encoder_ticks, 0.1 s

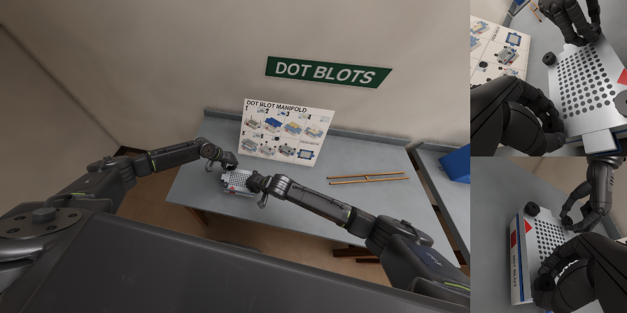R joints 37 31 -81 101 29 -45 22, 400 -1 78, -1 -1 -100, 58 81 -1, 17, tips 11 23 104, 20 52 105, 6 54 105, -8 34 51, -18 33 47. L joints 39 40 -69 84 74 -41 -35, 483 126 78, 0 2 -100, -40 92 2, 18, tips 13 -24 104, 20 -54 105, 5 -55 105, -8 -34 51, -18 -33 46. Torso joints 870. Base. Camera 123 16 748, 54 12 -83, 22 -98 0
2465,2403,1130,3195,2374,1535,2301,17,11,23,104,20,52,105,6,54,105,-8,34,51,-18,33,47,2491,2500,1264,3008,2886,1583,1645,18,13,-24,104,20,-54,105,5,-55,105,-8,-34,51,-18,-33,46,870,0,0,2048

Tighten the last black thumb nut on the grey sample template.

2305,2329,1260,3230,2066,1320,2633,3,14,35,101,19,48,103,5,49,103,-8,34,49,-17,33,45,2557,2422,1259,2833,3135,1379,1147,3,13,-36,101,19,-48,103,5,-51,104,-8,-34,50,-17,-33,45,870,0,0,2048
